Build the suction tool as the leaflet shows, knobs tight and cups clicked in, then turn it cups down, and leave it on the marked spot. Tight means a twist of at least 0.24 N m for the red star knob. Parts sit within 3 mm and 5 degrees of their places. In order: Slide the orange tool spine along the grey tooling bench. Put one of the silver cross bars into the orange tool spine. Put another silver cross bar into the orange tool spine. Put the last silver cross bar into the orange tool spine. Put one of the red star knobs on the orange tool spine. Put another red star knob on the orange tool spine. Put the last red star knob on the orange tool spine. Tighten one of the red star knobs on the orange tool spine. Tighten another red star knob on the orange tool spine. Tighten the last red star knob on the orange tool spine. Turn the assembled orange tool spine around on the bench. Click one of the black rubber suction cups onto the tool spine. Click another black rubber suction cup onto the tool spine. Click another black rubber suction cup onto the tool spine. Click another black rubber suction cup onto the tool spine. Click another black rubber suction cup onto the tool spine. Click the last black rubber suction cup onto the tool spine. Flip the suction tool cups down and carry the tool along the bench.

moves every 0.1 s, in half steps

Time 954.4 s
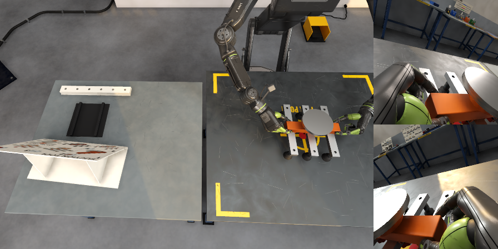C563 R609721355588546493496492400021t519522624i514570626m506545562r490543556l478542551e540681450 L657720352411546499504509600021t515479624i515431626m506455563r489458556l478459551e727685446

hold
hold
Lt507462486
R499490504500500500500 L501490504
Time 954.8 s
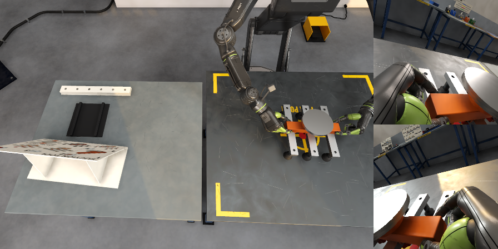C563 R609721355589546493496493400021t517522624i514570626m506545562r490543556l478542551e540681450 L657720352411546500504509600021t515479624i514431626m506455563r489458556l478459551e728685446

hold
hold
Rt501537486
hold
R499490504500500500500 L501490504
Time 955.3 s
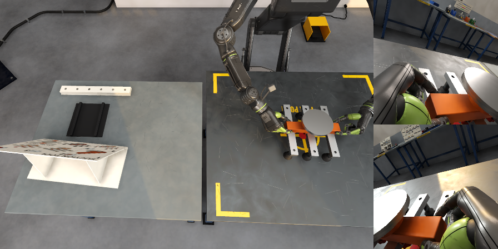C563 R609721355589546493495493400021t516522624i514570626m506545562r490543556l478542551e539680450 L657719352411546499504508600021t514479624i514431626m506455563r489458556l478459551e728685446

hold
hold
hold
R499498504t500523493i504477493 L500496503t504476494i503521494
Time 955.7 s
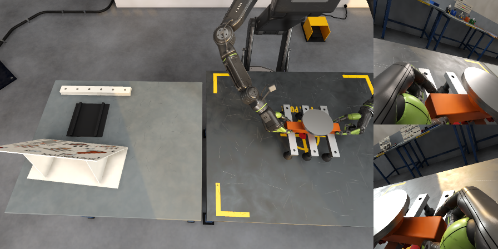C563 R609721355589546493495494400021t516522624i514570626m506545562r490543556l478542551e539680450 L657719352411546499504508600021t514479624i514431626m506455563r489458556l478459551e728685446

Rt500504499i501496499 Lt501496499i501504499
Rt500498500i500502500 Lt500501500i500498500
Rt500497500i500504500 Lt500503500i500497500
R500500506t501494500i500507500m500500502r500499501l500499501 Lt500506500i500493500m500500502r500501501l500501501
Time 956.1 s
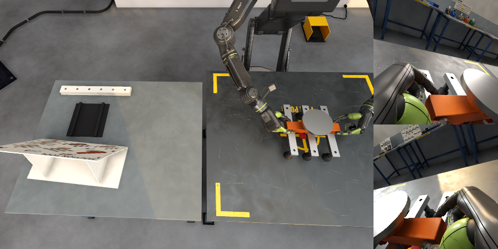C563 R609720355589546492495493400026t515519624i514573626m506545562r490543556l478542551e539680450 L657719352411546499504509600026t514482624i514427626m506455563r489458556l478459551e728685446

Rt501485499i501516499m500499506r500500503l501497503 Lt501515500i501483499m500501506r501503503l501502503
Rt500489500i501512500m500498507r500499504l500499504 Lt501511500i501487499r500502506l501502505
Rt500494500i501506500m500499507r500497504l501498504 Lt501505500i501493500m500500506r500501505
Rt499500500m500500506r500498506l501499505 Lm500500506r500500503
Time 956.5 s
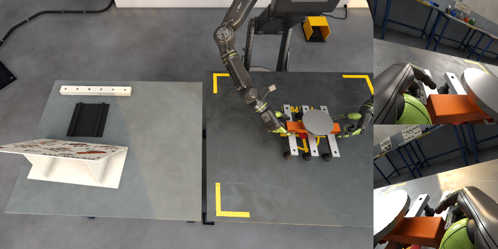C563 R609720355589546493495493400043t516507624i515586626m506543570r490540561l478540555e539680450 L657719352411546499504509600043t515493624i515414625m506456570r490460562l479461556e728685446

Li500501500r500500502l500500502
Lr500500502
Rm500500501r500500502l500500502 Lm500500501r500500502l500500502
Lr500500502
Rm500500501 Lr500500502l500500502
R494498503499500501500 L510494504
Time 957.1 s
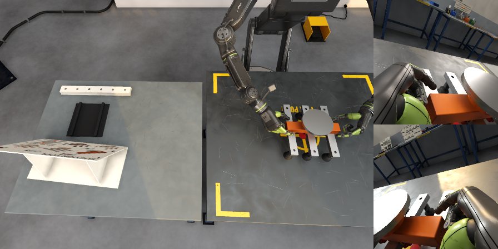C563 R609721355589546493495493400042t515508624i515586626m506543574r490540566l479539560e539680450 L657719352411546499504509600042t515492624i515415625m506456574r490460565l478461559e728685446

R482502504497498503500 L533490504501500499500
R469498509 L554482508
R456482513 L562466520500502497500l501500500
R449466520501500501500 L561452535501506496500
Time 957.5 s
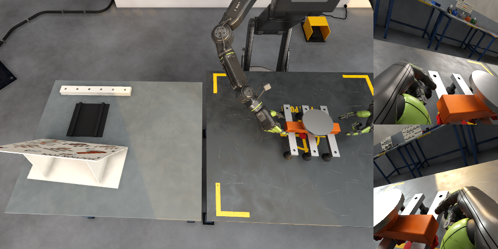C563 R603720356588547493496492400042t515508624i515586626m506543574r490540566l479539560e536680453 L667716354412547500504508600042t515492624i515415625m506456574r490460566l478461559e735682449

R446454534501496504500 L557440553503508494500
R451446550503494506500 L553434566504508493500
R454442561504492507500 L553434572504510490500e574436545
R456440567504492507500e437436541 L553432572504510490500e565434545
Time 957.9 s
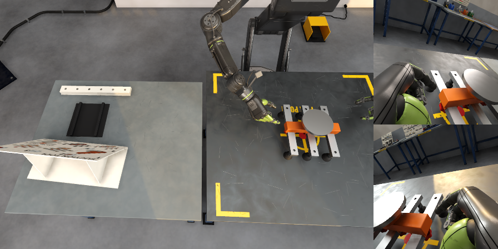C563 R592709366586551497500494400042t515508624i515586626m506543574r490540566l479539560e522670460 L679703367415552506510505599042t515492624i515415625m506456574r490460566l479461559e751671458

R458440568504492507500e442436547 L553432572506510491500e557438551
R458442568504492507500e451440550 L548438568504510493500e545446548
R456440569504490507500 L540448556504508493500
R461444565506490506500 L527462541504506496500
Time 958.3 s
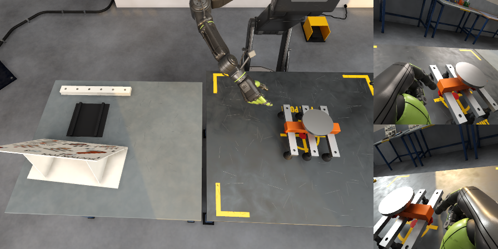C563 R582697381583556503506497400042t515508624i515586626m506543574r490540566l479539560e510656472 L690690382419557513516500599042t515492624i515415625m506456574r490460566l479461559e762658469

R466452554506492506500 L514480520
R476466538
R490484518501496501500 L500498500500502500500
R499494504
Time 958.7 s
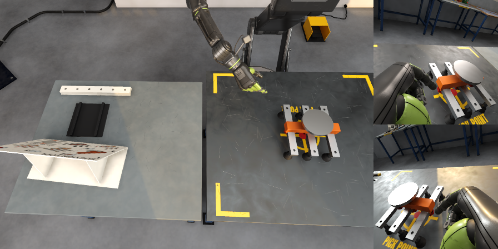C563 R577690390581558508510500400042t515508624i515586626m506543574r490540566l479539560e506650479 L692688384420558515518499598042t515492624i515415625m506456574r490460566l479461559e763656471

hold
hold
L500498503
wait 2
L501500501
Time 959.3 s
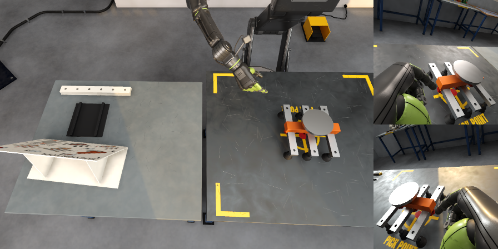C563 R577690389581558509510500401042t515508624i515586626m506543574r490540566l479539560e506650479 L692688384420558515518499598042t515492624i515415625m506456574r490460566l479461559e763656471

hold
R500498503
hold
hold
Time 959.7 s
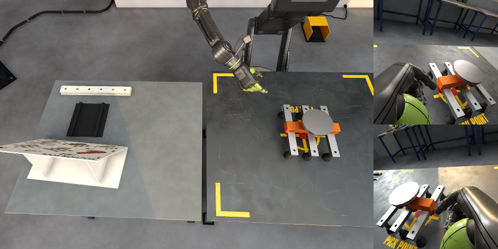C563 R577690390581558509510500401042t515508624i515586626m506543574r490540566l479539560e506650479 L692688384420558515518499598042t515492624i515415625m506456574r490460566l479461559e763656471

hold
hold
hold
hold
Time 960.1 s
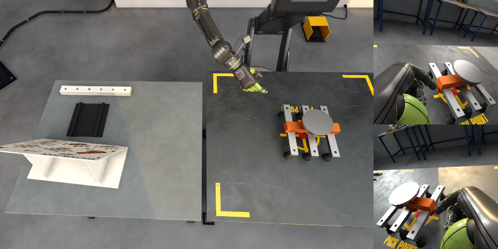C563 R577690390581558509510500401042t515508624i515586626m506543574r490540566l479539560e506650479 L692688384420558515518499598042t515492624i515415625m506456574r490460566l479461559e763656471

done
